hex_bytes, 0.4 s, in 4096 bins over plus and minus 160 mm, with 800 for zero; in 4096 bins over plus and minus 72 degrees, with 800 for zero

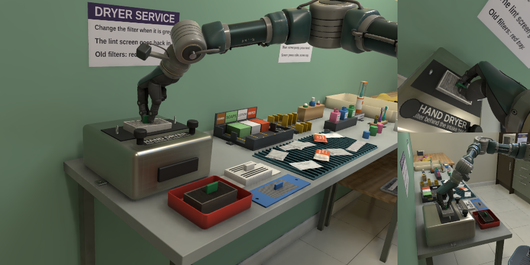R -109 224 816, -4 100 0, -67 -3 74, 1, tips 16 38 124, 24 53 126, 7 54 125, -10 43 56, -22 41 51. Base. Camera 372, 2 30 95, 100 -8 0

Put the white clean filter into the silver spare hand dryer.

800800800800800800F427CC6FD8598228A583780787D836800800800800800800800800800
